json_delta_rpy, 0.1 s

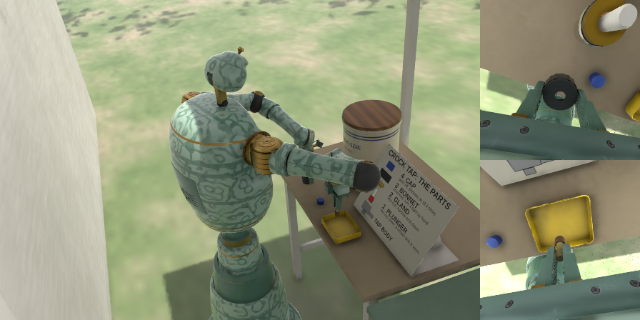R 308 -276 127, -1 1 -100, -30 -95 0, 10. L 372 -30 88, 1 -1 -100, -15 -99 0, 49. Base. Camera -660 -1300 1341, 41 72 -56, 82 -56 -13

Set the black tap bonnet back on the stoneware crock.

{"right": {"grip": 0.00}, "left": {"position": {"x": 3.4, "y": -1.4, "z": 22.6}, "rotation": {"roll": -0.1, "pitch": -0.2, "yaw": 7.5}, "grip": 0.34}}
